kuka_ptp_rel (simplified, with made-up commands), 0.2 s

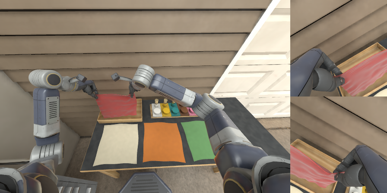R joints 10 75 -66 92 44 -88 71, 521 65 270, -2 25 -97, 100 6 0, 0, tips 9 42 125, 17 49 125, 6 45 63, -10 43 56, -22 42 51. L joints 46 52 -33 100 49 -101 14, 521 265 269, -2 -24 -97, -100 8 0, 0, tips 14 -40 125, 17 -51 125, 6 -45 63, -10 -43 56, -22 -42 51. Torso joints 609. Base. Camera 115 -2 672, 70 -3 -72, -4 -100 0

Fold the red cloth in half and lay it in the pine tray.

R: PTP_REL {A1 0.15, A2 -1.90, A3 -1.15, A4 -1.49, A5 -1.67, A6 2.47, A7 -0.81}
L: PTP_REL {A1 -0.05, A2 -2.01, A3 -0.91, A4 -1.27, A5 -1.54, A6 2.51, A7 -1.70}
